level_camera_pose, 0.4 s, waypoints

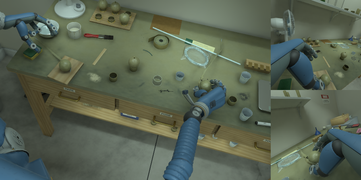R 462 1177 905, 1 56 83, 95 -25 16, 60, tips 26 28 198, 42 114 200, 11 114 199, -19 68 91. L -408 1050 1074, 62 74 -25, -45 7 -89, 110, tips 26 -7 198, 42 -142 200, 11 -143 200, -18 -64 106. Camera 1246, 5 80 59, 100 -7 0
R616794476501556583595475516060t500500500i500500500m500500500r500500500 L398762519562574475455507411110t500500500i500500500m500500500r500500500

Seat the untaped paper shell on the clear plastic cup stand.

R611780477501555583595474516045t501510499i499494499m500496499r500499500
